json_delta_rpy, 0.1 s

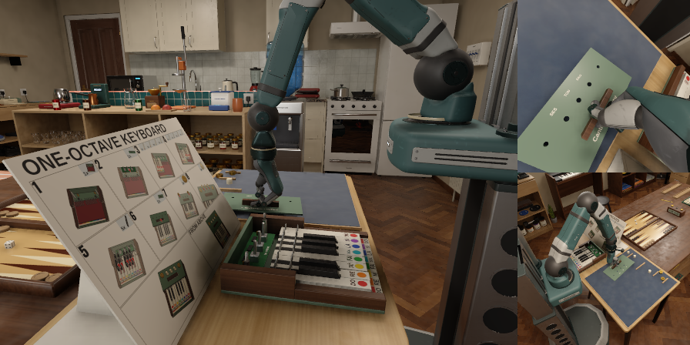R 472 119 29, 59 8 -80, -79 -11 -60, 0, tips 49 64 106, 21 48 122, 6 40 64. Base. Camera 163 828 341, 37 -89 -28, -93 -38 -1

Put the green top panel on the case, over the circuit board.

{"arm": {"thumb": {"thumb_x": -4.9, "thumb_y": -1.1, "thumb_z": 1.2}, "index": {"index_x": 0.7, "index_y": -0.9, "index_z": -0.4}}}
